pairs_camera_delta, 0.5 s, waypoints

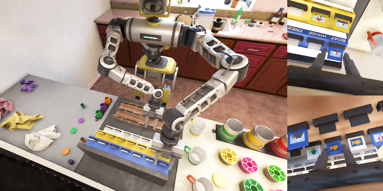R 41 177 764, -15 94 31, 94 23 -24, 38. L 77 270 516, -11 91 40, 95 22 -23, 46. Base. Camera 714, -3 -65 -76

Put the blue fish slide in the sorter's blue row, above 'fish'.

R: position x=-62 y=-23 z=-85 grip=-4 | L: position x=+13 y=-56 z=+69 rotation rx=-1.0 ry=-0.5 rz=+0.5 | base forward=+0 left=+0 turn_left=+0.0
